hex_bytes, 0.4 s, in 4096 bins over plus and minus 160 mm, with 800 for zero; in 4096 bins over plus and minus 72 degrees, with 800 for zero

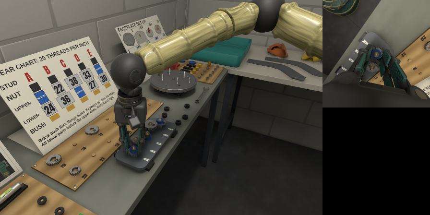R -77 447 507, 0 100 0, -100 0 5, 31. Camera 509, 1 53 85, 100 -1 0

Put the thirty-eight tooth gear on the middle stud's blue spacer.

5238866207FC802815632
